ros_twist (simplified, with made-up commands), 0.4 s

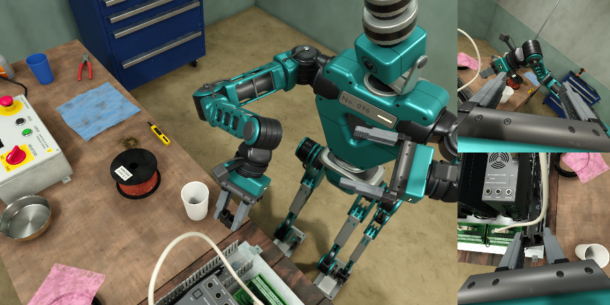R 551 -76 281, 52 4 -85, 8 -100 0, 36. L 371 76 450, 30 -95 -7, -87 -30 38, 94. Camera 836 173 964, -48 -42 -77, -66 75 0

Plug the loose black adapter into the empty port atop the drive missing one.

right_twist: {linear: {x: 0.164, y: 0.119, z: 0.044}, angular: {x: -0.01, y: 0.00, z: -0.51}}
right_gripper: {position: 0.026}
left_twist: {linear: {x: 0.000, y: 0.000, z: 0.000}, angular: {x: 0.00, y: 0.00, z: 0.00}}
left_gripper: {position: 0.094}
